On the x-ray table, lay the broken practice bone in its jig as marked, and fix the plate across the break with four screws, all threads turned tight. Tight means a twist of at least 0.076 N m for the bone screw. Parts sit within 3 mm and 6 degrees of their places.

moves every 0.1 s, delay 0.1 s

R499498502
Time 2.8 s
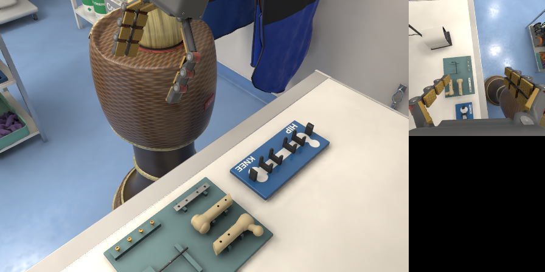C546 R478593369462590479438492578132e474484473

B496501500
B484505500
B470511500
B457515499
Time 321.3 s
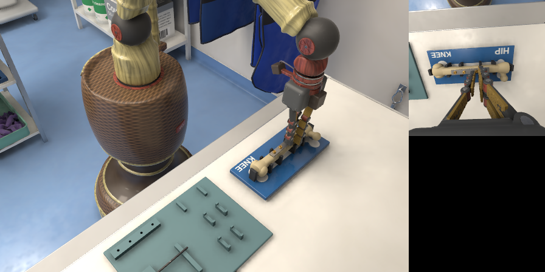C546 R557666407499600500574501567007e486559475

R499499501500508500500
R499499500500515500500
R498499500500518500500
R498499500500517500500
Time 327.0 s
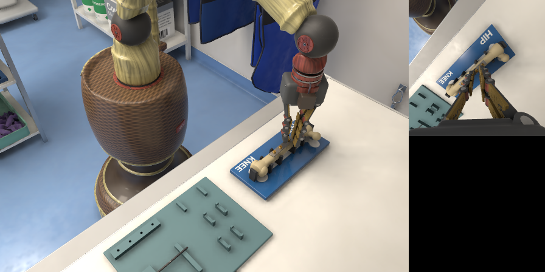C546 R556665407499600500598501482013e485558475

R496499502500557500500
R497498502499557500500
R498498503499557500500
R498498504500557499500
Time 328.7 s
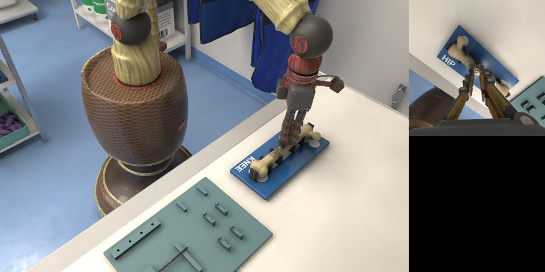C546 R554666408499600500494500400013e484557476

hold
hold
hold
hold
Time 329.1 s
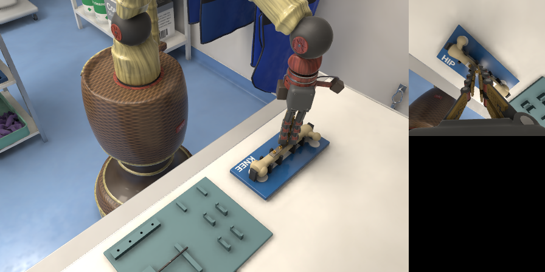C546 R554666408499600501494500400007e484557476

hold
hold
hold
R500498501500506500500
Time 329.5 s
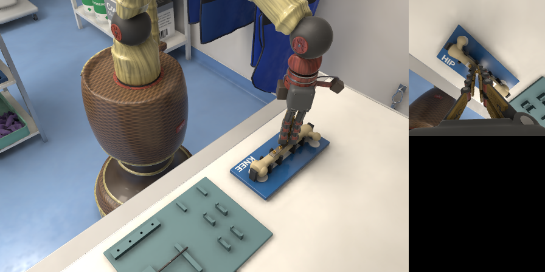C546 R554667408499600500494500400006e484557476

R500498502500516500500
R500499502500523500500
R500499502499526500500
R500499502500521500500
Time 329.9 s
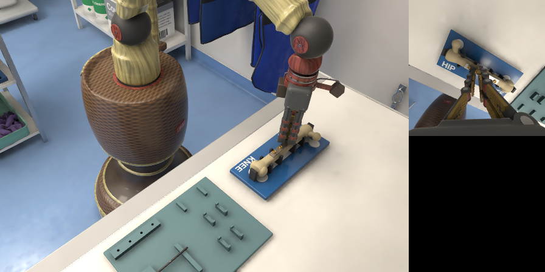C546 R554667409499600500466500406006e484557476

hold
R499499501500503500500
hold
hold
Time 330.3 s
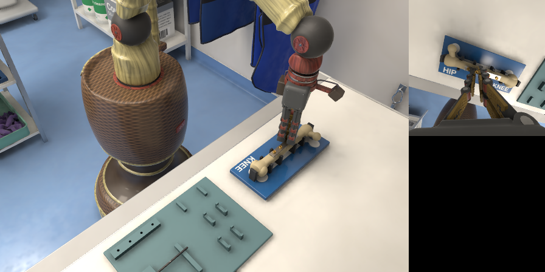C546 R554667409499600500458500409006e484557477

R499499501500500500510
R499498501500500500506
hold
hold
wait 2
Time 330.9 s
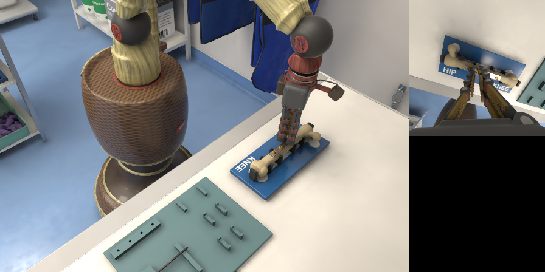C546 R554666409499600500458500409013e484557477

hold
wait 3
R499496501
R499492501500500499540
R498483502498500498540
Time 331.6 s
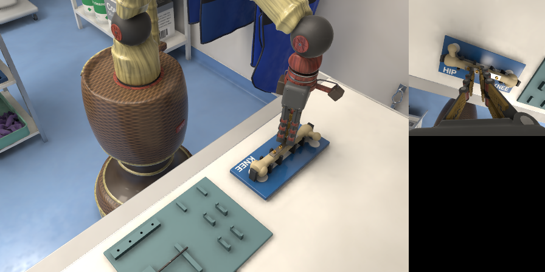C546 R554666409499600500458500409013e484557477

R494474505496500496540
R489461511493500492540
R483454516489500488540
R480451519487500486540
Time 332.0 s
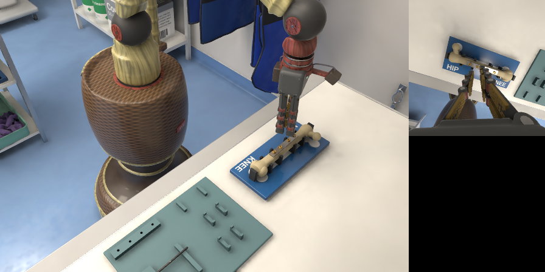C546 R552654412508599493457496410023e471548489

R480455519487500486540
R486467514490500489535
R492479508494500494500
R497491503498500498500
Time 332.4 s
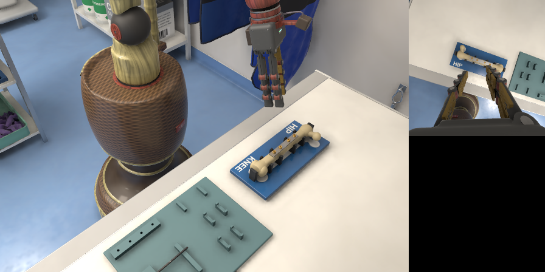C546 R544638419525594476456489411058e454542506

hold
hold
hold
R498497501
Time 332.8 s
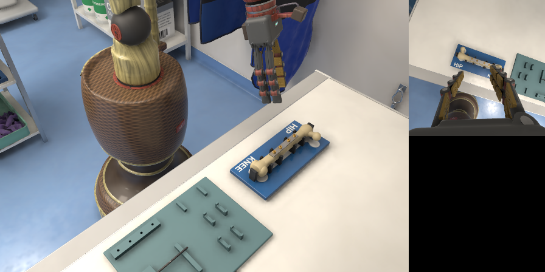C546 R544637419526593475456488411070e453542506

hold
R499498500
hold
R498498500
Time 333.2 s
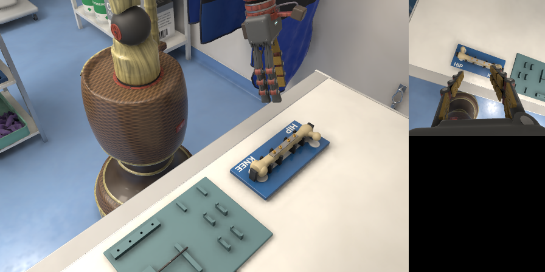C546 R544636419526593475456488411070e453542506

R498498500
hold
hold
hold
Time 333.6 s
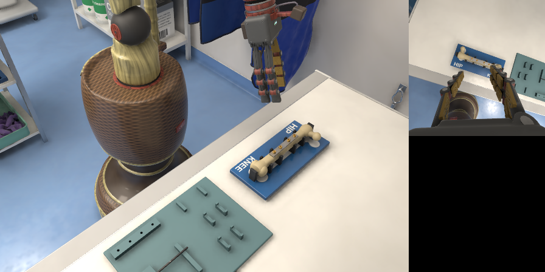C546 R544636419526593475456488411070e453542506

hold
hold
hold
hold
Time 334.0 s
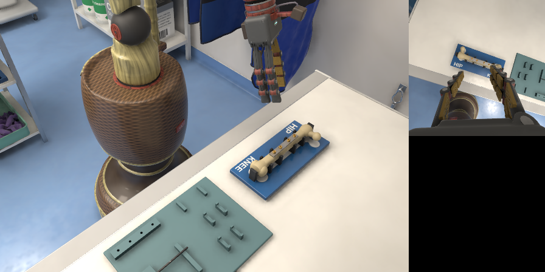C546 R544636419526593475456488411070e453542506

hold
hold
hold
hold
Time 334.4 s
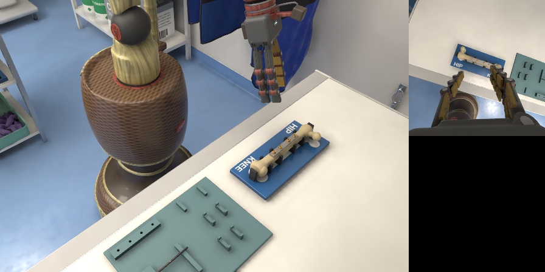C546 R544636419526593475456488411070e453542506

done
